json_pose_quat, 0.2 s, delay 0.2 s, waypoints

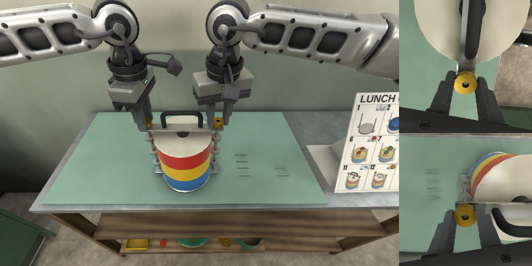R 435 -46 235, 1 0 -100, -26 97 0, 27. L 435 130 235, 0 0 -100, -99 13 0, 28. Base. Head 0 46. Camera 120 0 519, 69 0 -72, 0 -100 0
{"right": {"position": [0.435, -0.046, 0.235], "rotation": [0.005, -0.130, 0.992, 0.000], "gripper": 0.027}, "left": {"position": [0.435, 0.130, 0.235], "rotation": [0.000, 0.659, -0.752, -0.001], "gripper": 0.028}, "base": [0.000, 0.000, 0.000], "head": [-0.001, 0.803]}

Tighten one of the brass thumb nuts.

{"right": {"position": [0.436, -0.046, 0.234], "rotation": [0.004, 0.105, 0.994, -0.001], "gripper": 0.022}, "left": {"position": [0.437, 0.130, 0.235], "rotation": [0.000, 0.477, -0.879, -0.001], "gripper": 0.022}, "head": [-0.002, 0.795]}
